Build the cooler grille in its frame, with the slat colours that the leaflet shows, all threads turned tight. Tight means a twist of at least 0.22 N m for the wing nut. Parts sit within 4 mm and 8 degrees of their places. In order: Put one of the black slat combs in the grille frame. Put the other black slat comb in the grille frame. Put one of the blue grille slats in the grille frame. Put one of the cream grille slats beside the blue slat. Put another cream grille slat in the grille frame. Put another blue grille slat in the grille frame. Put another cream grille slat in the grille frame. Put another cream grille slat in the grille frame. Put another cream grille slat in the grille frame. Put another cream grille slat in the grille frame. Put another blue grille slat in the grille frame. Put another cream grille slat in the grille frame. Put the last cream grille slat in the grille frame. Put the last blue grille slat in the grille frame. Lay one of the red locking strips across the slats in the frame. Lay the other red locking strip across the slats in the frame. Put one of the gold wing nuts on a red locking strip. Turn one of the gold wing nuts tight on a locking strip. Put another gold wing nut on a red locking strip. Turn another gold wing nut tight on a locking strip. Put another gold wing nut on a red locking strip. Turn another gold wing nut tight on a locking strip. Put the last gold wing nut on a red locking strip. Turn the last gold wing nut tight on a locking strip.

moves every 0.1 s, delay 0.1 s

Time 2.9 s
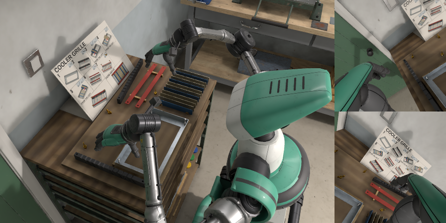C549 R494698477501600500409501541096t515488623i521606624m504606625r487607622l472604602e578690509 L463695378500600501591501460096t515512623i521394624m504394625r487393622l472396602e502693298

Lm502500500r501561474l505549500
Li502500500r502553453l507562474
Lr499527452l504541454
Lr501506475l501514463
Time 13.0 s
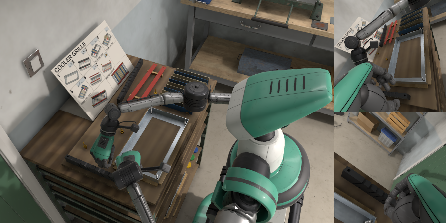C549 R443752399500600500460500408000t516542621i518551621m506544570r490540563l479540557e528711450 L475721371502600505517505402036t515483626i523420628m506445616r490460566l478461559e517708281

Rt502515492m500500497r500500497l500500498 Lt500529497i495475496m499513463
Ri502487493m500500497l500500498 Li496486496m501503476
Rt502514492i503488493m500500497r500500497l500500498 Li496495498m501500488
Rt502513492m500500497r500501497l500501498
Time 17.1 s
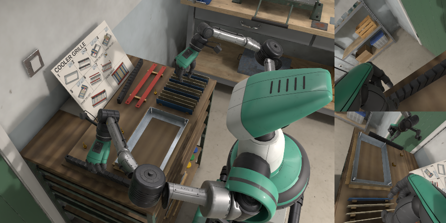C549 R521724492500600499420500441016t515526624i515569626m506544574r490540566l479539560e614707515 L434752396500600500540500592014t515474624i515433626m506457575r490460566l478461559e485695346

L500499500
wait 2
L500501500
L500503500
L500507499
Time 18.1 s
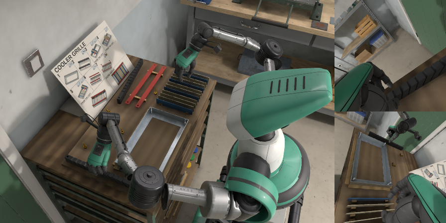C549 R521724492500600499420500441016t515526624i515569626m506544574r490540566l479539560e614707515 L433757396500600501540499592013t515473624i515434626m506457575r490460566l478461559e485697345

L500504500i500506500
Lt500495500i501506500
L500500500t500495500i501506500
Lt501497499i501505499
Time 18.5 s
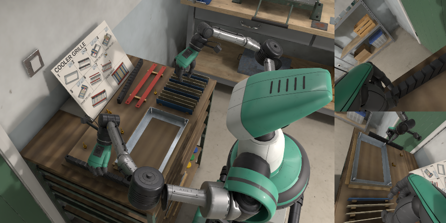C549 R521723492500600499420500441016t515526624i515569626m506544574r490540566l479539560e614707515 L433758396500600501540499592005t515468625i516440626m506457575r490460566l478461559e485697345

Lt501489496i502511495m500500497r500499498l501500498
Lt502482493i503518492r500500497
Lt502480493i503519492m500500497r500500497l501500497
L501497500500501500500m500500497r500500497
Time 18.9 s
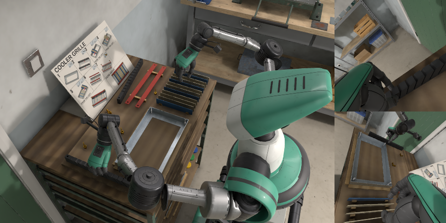C549 R521724492500600499420500441016t515526624i515569626m506544574r490540566l479539560e614707515 L433758396500600501540499592003t515467624i516442625m506456572r490460564l479461557e485698345

L502492500m500500497r500500497l501500498
L507485502500504500500m500500497r500500497l500500498
L515478505500509500500m500500497r500500497l500500498e503484493
L523473509500514500500e507475491
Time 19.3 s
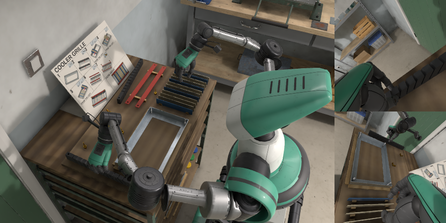C549 R521724492500600499420500441016t515526624i515569626m506544574r490540566l479539560e614707515 L435754396500600501544499590003t515467624i516442625m507456568r491460561l479461555e485696345

L529473511500518500500m500500497r500499497l500499498e508474489
L532476512500520500500e507480487
L534487511500520499500m500500497l500499498e505488488
L532490513500520500500r499499499l500499499
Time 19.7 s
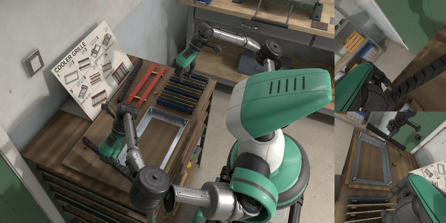C549 R521724492500600499420500441016t515526624i515569626m506544574r490540566l479539560e614708515 L447745401499600500565500576003t515467624i516442625m507456565r491459557l479460552e488687340

L532496513500520500500
L532498513500520500500m500499499r499499499l500499499
L532499512500520499500
L533499512500520499500
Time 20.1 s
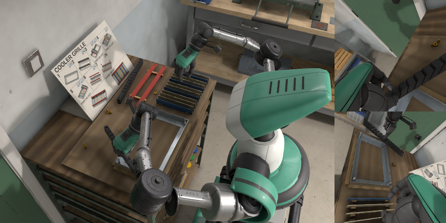C549 R521724492500600499420500441016t515526624i515569626m506544574r490540566l479539560e614708515 L460743406499600500584501554003t515467624i516442625m507455563r490458556l478459551e489684336

L533499512500520499500r500498499
L532499513500520500500e503494498
L532499513500520500500e503493499
L533500512500520499500e502496500
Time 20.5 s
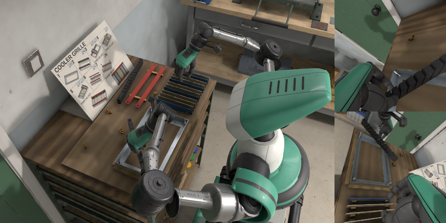C549 R521724492500600499420500441016t515526624i515569626m506544574r490540566l479539560e614708515 L475743412499600500597501525003t515467624i516442625m507455563r490457556l478458551e490682335

L533499512500520499500e501497499
L532499512500520499500e501498501
L532499513500520500500e501497503
L532499513500520500500e499501504
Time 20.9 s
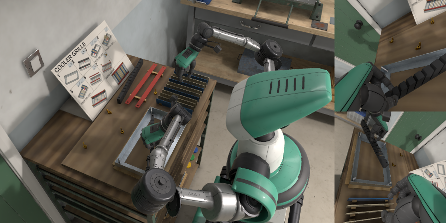C549 R521724492500600499420500441016t515526624i515569626m506544574r490540566l479539560e614708515 L489743418499600500600501496003t515467624i516442625m507455563r490457556l478458551e491681335

L533499513500520500500e497504504
L531500512501520499500e499503505
L529501511501519499500
L524502508500515499500
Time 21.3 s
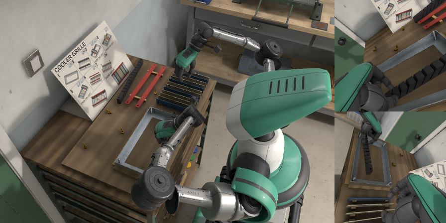C549 R521723492500600499420500441016t515526624i515569626m506544574r490540566l479539560e614708515 L501743423500600501595501468003t515467624i516442625m507455563r490457556l478458551e490681338

L516503505500509500500
L508502503500505500500
hold
hold
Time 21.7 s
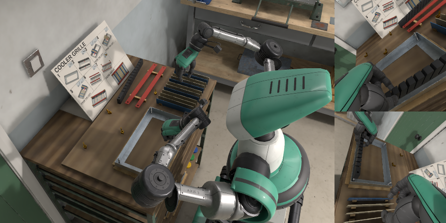C549 R521724492500600499420500441016t515526624i515569626m506544574r490540566l479539560e614708515 L506745425499600500591501459003t515467624i516442625m507455563r490457556l478458551e490682339

hold
L500500500
L500500500500499499500
L500501499500498499500
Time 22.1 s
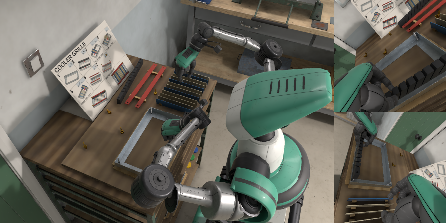C549 R521724492500600499420500441016t515526624i515569626m506544574r490540566l479539560e614708515 L506745425500600500591500460003t515467624i516442625m507455563r490457556l478458551e490682339

L500501499
L500502499500499500500
L500502500
L500503500
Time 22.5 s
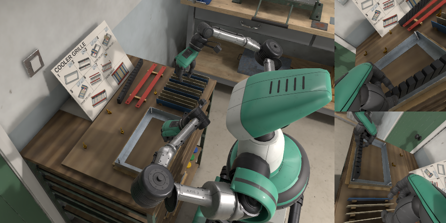C549 R521724492500600499420500441016t515526624i515569626m506544574r490540566l479539560e614708515 L506746424501600500592500461003t515467624i516442625m507455563r490457556l478458551e490682339

L500503500
L501502500
L501502500
hold
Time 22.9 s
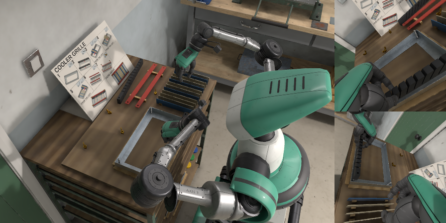C549 R521724492500600499420500441016t515526624i515569626m506544574r490540566l479539560e614708515 L506747424501600500592500461003t515467624i516442625m507455563r490457556l478458551e489683340

hold
hold
L500502500
L500506500
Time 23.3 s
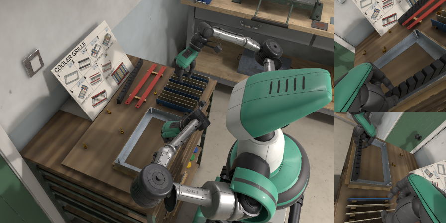C549 R521724492500600499420500441016t515526624i515569626m506544574r490540566l479539560e614708515 L506747424501600500592500461003t515467624i516442625m507455563r490457556l478458551e489683340

L500510499t503480493i503518493
L500513499
L500512500
L501510500
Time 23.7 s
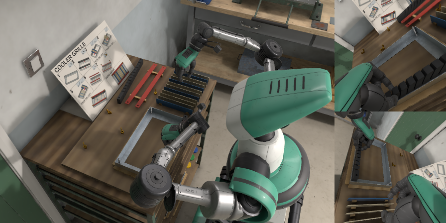C549 R521724492500600499420500441016t515526624i515569626m506544574r490540566l479539560e614708515 L506752424501600500592499461003t515467624i516441625m507455563r490457556l478458551e489685341

L501506500
L501504500
L500502500
hold
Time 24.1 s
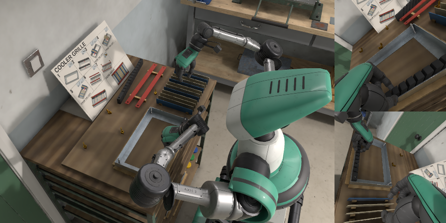C549 R521724492500600499420500441016t515526624i515569626m506544574r490540566l479539560e614708515 L506755424501600500592500461003t515467624i516441625m507455563r490457556l478458551e488686342

hold
hold
R495502503500503500500 L500498500t502490497i502509497
R488505507500506500500 Lt501500500i500501500
R476510514500510500500 L500497500t500501500i500499500
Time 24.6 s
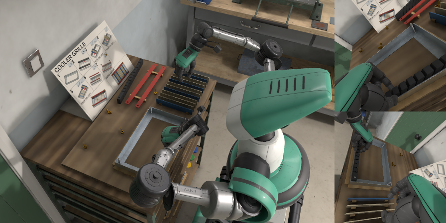C549 R520724492500600499419500442016t515526624i515569626m506544574r490540566l479539560e614708515 L506755424501600500592500461003t515467624i516441625m507455563r490457556l478458551e488686342

R466515520500513500500 L500497500t500501500i500499500
R460518524500516500500 L500494500t500501500i500498500
R458518525501517501500 L499491499500501500500t500505500i499494500m500500502r500501502l500501501e503494496
R457518526501518501500 L494484494500504500500t500504500m500500504r500502506l501502505e503493481
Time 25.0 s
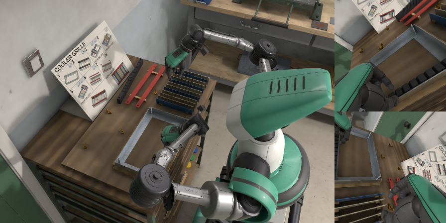C549 R505730501501600499409500459016t515526624i515569626m506544574r490540566l479539560e604708517 L506753425501600500592500461007t515469624i516439626m507455563r490457556l478458551e488685341

R457519526501518501500 L488478487500509500500m500501504r500501504l500501504
R457518525500518501500 L479476477501516500500m500501507r500503504l501502504
R457519525501518500500e467499497 L472478470501522500500r500502504l501501504
R456518525501518500500e465497495 L467480465501525501500m499499504l501500504e518523424
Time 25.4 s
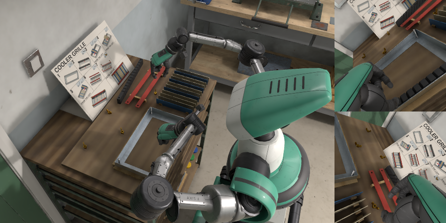C549 R488738511500600499401500483016t515526624i515569626m506544574r490540566l479539560e590708516 L499745418500600501585500447012t515472624i515434626m507456570r490460561l479461556e491688320

R456518526501518501500 L465480464501527501500m499500502r500500502e525526430
R457517526501518501500 L465479465502527501500m500500502r500500502e529525439
R458520526501518501500 L465481465501527500500l500500501
R458518525501517501500 L465480465501527501500r500499501
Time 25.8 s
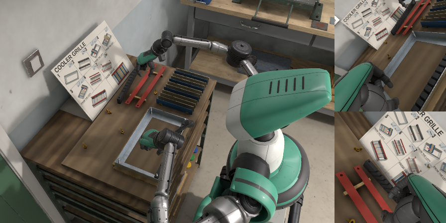C549 R472745520501600499400501505016t515526624i515569626m506544574r490540566l479539560e579708513 L487737405500600503563502423012t515472624i515434626m506456573r490460565l479461559e499695299

R461517524501516501500 L464480464501527501500m500500501
R470513518501512501500 L465481464501527500500
R481508512501508501500 L466481464501527500500
R491503506 L467481466501527500500
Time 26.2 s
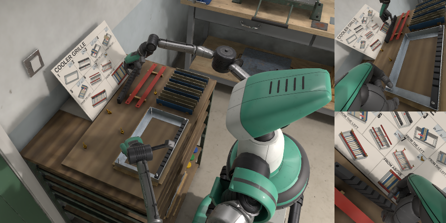C549 R457751529500600499403500526016t515526624i515569626m506544574r490540566l479539560e562710505 L473729390500600504530504405012t515472624i515434626m507456574r490460566l479461560e507703289

R497501503501502500500 L470481469501525500500
R500500501 L477486477501519500500
L485491485501512501500
L493496493500506501500
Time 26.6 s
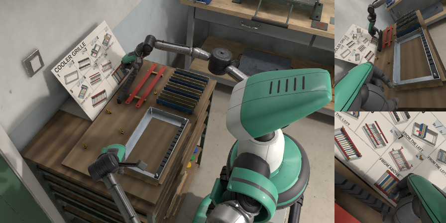C549 R454753531500600500404500530016t515526624i515569626m506544574r490540566l479539560e559710503 L461722378502600506498506400012t515472624i515434626m507456574r490460566l479461560e506703290

hold
hold
L500500500
hold
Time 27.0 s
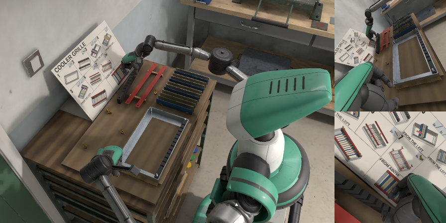C549 R454752531500600500404500530016t515526624i515569626m506544574r490540566l479539560e559710503 L459721376502600506492506401012t515472624i515434626m507456574r490460566l479461560e505703291

R500501500
R500503500
R500507500
R500510500
R500511500
